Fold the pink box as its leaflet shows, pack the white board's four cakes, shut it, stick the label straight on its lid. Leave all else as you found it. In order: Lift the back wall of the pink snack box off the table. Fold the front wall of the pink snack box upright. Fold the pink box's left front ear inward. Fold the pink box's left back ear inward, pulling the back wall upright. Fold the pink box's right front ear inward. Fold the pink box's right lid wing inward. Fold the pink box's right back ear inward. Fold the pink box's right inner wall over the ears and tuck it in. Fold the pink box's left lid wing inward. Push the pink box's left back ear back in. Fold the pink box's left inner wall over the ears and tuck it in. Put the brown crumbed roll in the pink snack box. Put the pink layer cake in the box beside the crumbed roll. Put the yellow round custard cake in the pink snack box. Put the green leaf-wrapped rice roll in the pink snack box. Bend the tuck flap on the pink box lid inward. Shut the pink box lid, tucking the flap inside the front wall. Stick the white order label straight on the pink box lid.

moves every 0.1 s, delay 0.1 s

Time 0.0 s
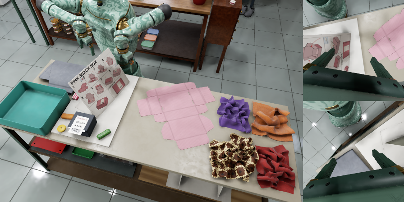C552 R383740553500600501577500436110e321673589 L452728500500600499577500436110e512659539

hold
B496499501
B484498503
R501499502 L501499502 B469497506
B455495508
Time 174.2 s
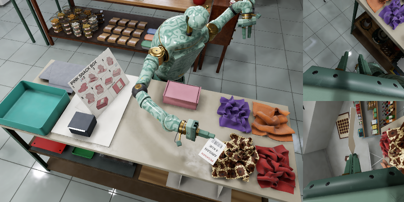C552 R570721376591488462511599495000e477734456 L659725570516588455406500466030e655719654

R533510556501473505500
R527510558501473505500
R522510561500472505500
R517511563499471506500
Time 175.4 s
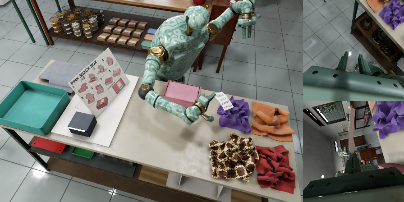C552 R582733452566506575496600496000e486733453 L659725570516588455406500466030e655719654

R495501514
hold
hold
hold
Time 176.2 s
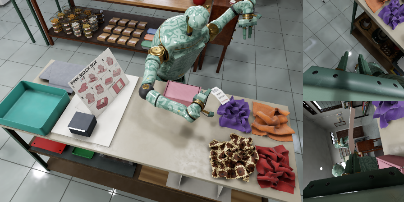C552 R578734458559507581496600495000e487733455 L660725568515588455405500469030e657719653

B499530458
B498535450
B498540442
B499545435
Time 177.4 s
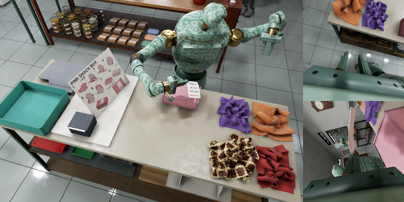C552 R547734476594507534494600498000e469733521 L677725523487588454404500527030e719719597

B500554424
B500550429
B499546433
B499541440
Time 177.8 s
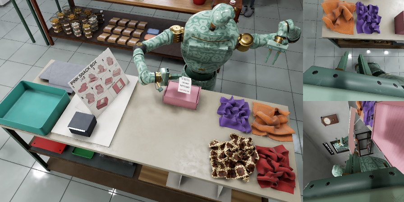C552 R540734487599507513493600499000e474733549 L676725504477588458412500547030e734719566

B499536448
B499531456
B498525464
B499518474
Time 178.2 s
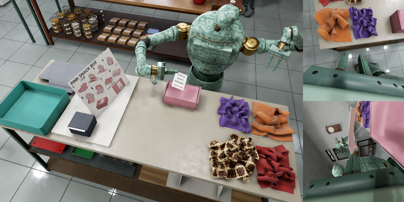C552 R536734495600507498493600500000e480733568 L673725492471588462420500560030e740719543

B499511484
hold
hold
hold
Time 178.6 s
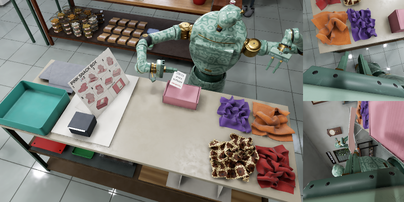C552 R535734498600507494493600500000e483733574 L672725489470588463422500563030e741719535

hold
hold
R501503500 L478504495500508504500
R501507500 L456508490500516507500
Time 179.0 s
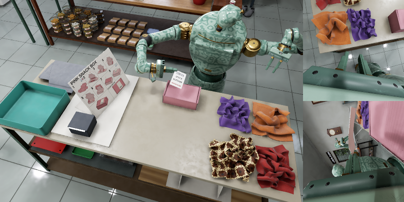C552 R535734498600507494493600500000e483733574 L671725489469588463423499564030e741719536

R501511498 L447510487501519508500
R502510499 L447509488501518508500e467535430
R502509500500500501500 L446508490500518507500e458533434
R502509500 L445507491499517505500e455523445
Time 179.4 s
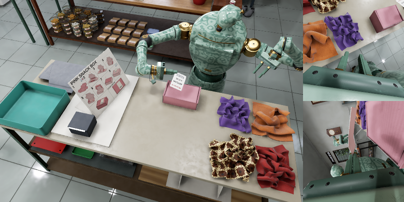C552 R535738497600507494493600500000e483735573 L649730483451584476443491582030e732730510

R501509500 L444507491499516503500
R502509500 L446506491499515502500
R502509500 L447506491499515501500
R502509500 L447507491498514500500
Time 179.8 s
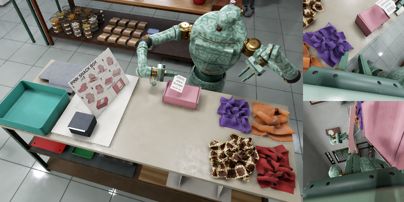C552 R536742497600507494493600501000e483736573 L626733479443581488465489593030e712737490

R501509500500500501500 L447506492498512499500
R502509500 L447506492498512498500
R502509499 L447505491498511498500
R502509499 L448505491497511498500
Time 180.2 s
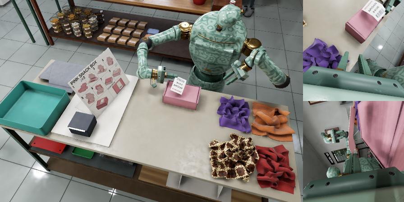C552 R537746497599508494492600501000e483738573 L603735476444583497483492598030e691737479

R502509500 L448505491497510497500
R502509500500499501500 L448505491497510498500
R501510500 L447506491497510498500
R501511500 L447506490497510498500e450493501
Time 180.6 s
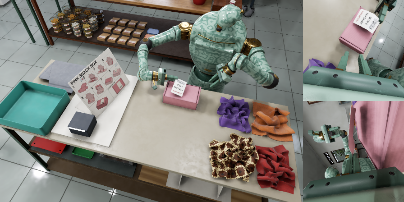C552 R537750496599509495491600500000e484740572 L580738472448585503498495600030e671733474

R501512501 L448505491496509499500
R501511501 L451505493496509499500
R501507500 L470503495
R500502500 L490500497
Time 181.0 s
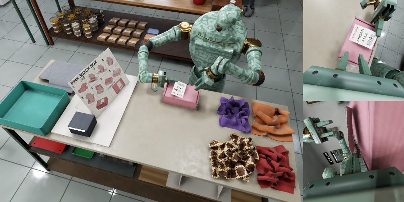C552 R538755496599509495491600501000e485742571 L559740469451587507512499599030e649728476

hold
L502499499500500501500
hold
hold
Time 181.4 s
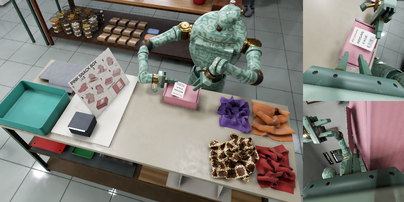C552 R537756496599509495491600501000e485742571 L558740469451587506513500599030e647728477

hold
hold
R501499501
hold
hold
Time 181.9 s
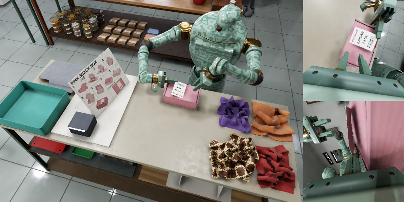C552 R538756496599509495491600501000e485742571 L558740469450587506512500599030e647728477

R500499501
hold
hold
L483508508500500500470
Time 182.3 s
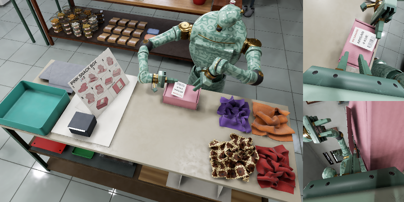C552 R538755496599509495491600501000e485742571 L558740469450587506512500599030e647728477

R500499501500499500500 L466517516
L459521520
R500499500500499500500 L462521518
L473521513
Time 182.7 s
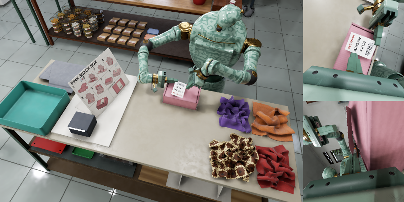C552 R537755496600509496491600501000e485742571 L547746474451587507513499599000e638730479

R501499501500499500500 L483522509
L492519504e495517503
L498515502
L500508501
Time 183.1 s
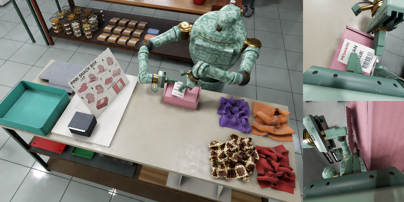C552 R537755496600509497491600501000e485742570 L538755477451587507512499599000e631736482

hold
hold
hold
R500496500500500500512
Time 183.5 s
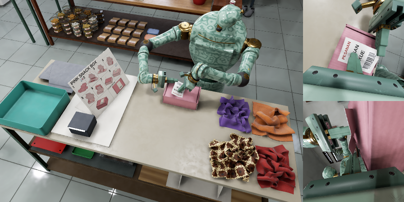C552 R537755496600509497491600501000e485742570 L538757478450587507512499599000e632738482

R500493500 L501500500
L501503501
L500505501
R500499501 L500507501
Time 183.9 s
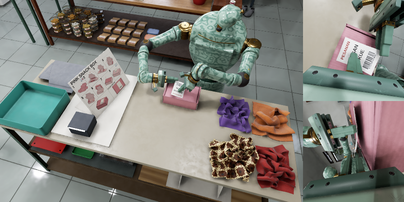C552 R537754496600509497491600501012e485741570 L538758478450587507512499599000e632738482

L501507500
L501507500
hold
L500507500500500499500
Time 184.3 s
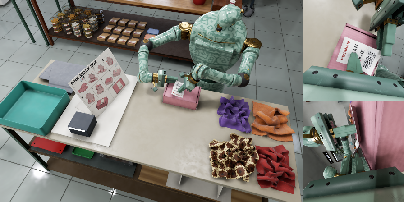C552 R537753497600509497491600500012e485741570 L538759478449586506512500599000e632739482

hold
hold
hold
R500500499
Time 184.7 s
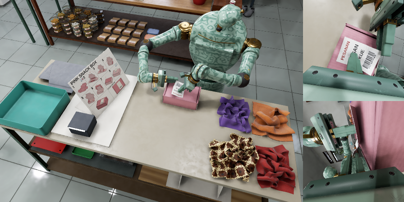C552 R537753496600509497491600501012e485741570 L538759478449586506513500599000e632739482

hold
hold
hold
R490499500
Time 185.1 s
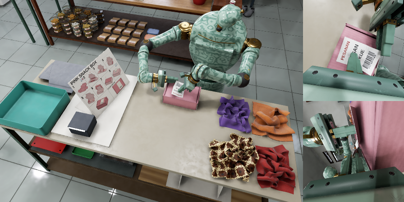C552 R537754496600509497491600500012e485741570 L538759478449586506513500599000e632739482

R479497500
R475492502
R476486505
R475478508
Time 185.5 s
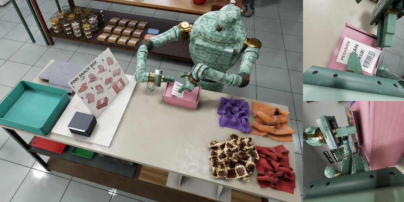C552 R530752497600509497491600501012e485740570 L538759478449586506513500599000e632739482

R475470510e496483507
R476466511e496481507
R478467511
R486479507
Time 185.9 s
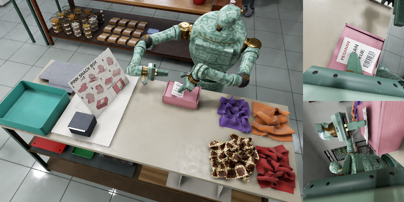C552 R520740501600509497491600501012e483734573 L538759478449586506513500599000e632739482

R495492502
hold
hold
hold
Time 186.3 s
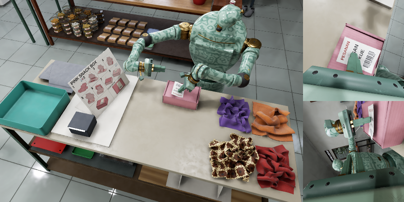C552 R516735503600509497491600501012e483732573 L538759478449586506513500599000e632739482

hold
R500501500
hold
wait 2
L501499500
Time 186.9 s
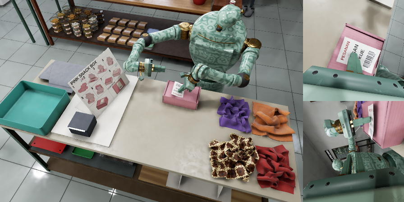C552 R516735503600509497491600501012e483732573 L538759478449586506513500599000e632739482

L500492502
L500488510
R501499501499500500500 L500487520
L500491528
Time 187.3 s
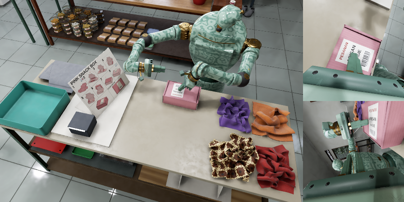C552 R516735502600509497491600501012e483732573 L538756480450587506512500599000e632737482

L499494530
L500497519
hold
L501500501
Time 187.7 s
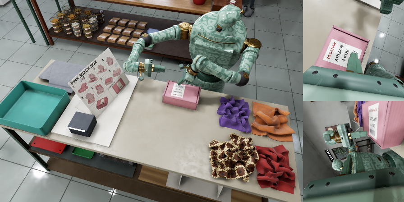C552 R516735502600509497491600500012e483732573 L538754490450587506512500599000e631736483

hold
L500501501
L498508502
L497515503
L498515503
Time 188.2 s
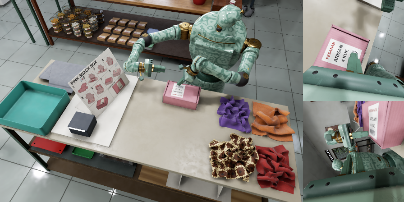C552 R516736502600509497491600500012e483732573 L538756490450587506512500599000e631737483

L499511502
L500505501
hold
hold
L499495495
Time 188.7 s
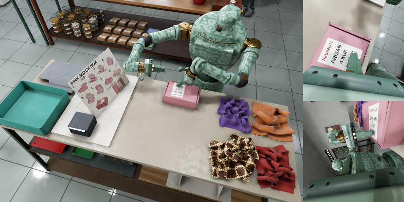C552 R516735502600509497491600500012e483732573 L537759490450586506512500599000e631740483

L497488488
L492488474
L490494464500499500500
L491501467
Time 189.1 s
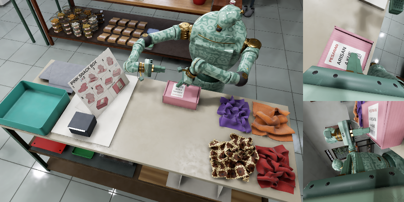C552 R516736502600509497491600500012e483732573 L535756485450587506513500599000e629736483

L494506478
L497509489
L500510496e499510501
L501507500
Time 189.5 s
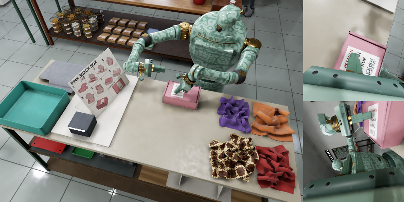C552 R516736502600509497491600500012e483732573 L532758475451587507512499599000e626735485

hold
hold
R503496505500500500528 L503496500500500499540
R505491511 L507485501
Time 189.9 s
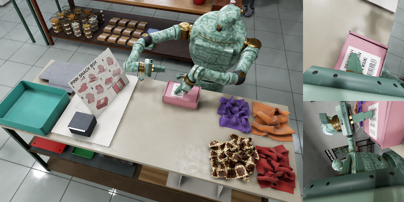C552 R516736502600509497491600500012e483732573 L532759474450586506512500599000e626737485

R506489514 L516475503
R507489514 L526473505
R508490513 L535473506501500500500
R507490513 L541473506
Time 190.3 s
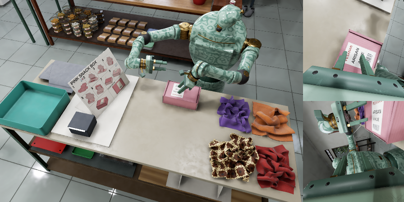C552 R518732507600509497491600500040e481731579 L539751475450587505512501599040e631732482

R506489514 L544472507
R507490514 L544473508
R507490513 L544473507
R506491512 L542475506e530492494
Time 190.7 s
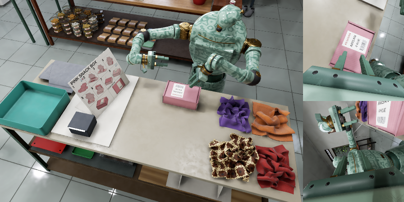C552 R521728513600509497491600500040e479730586 L556740478450586505511500599040e646729477

R504494508 L527484505
L510494503
L501499501
hold
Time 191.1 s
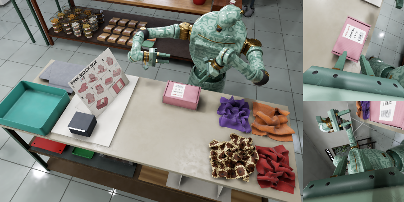C552 R523725516600509497491600500040e478730589 L568733479450586506512500599040e654727475

R501499501
hold
R500499502
hold
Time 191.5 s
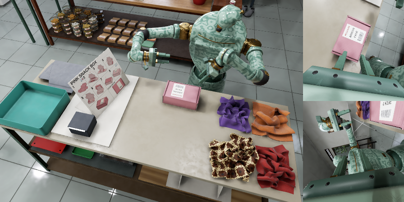C552 R523725516600509497491600500040e478730589 L568733479450587506512500599040e654726475

hold
R501499501
hold
hold
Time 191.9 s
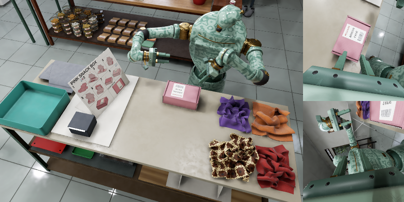C552 R523725516600509497491600500040e478730589 L568733479450587506512500599040e654726475

hold
hold
hold
hold
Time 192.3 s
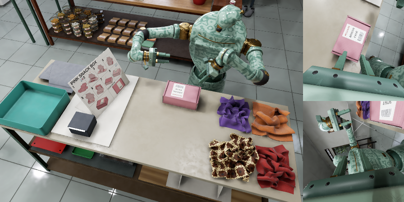C552 R523725516600509497491600500040e478730589 L568733479450587506512500599040e654726475

done
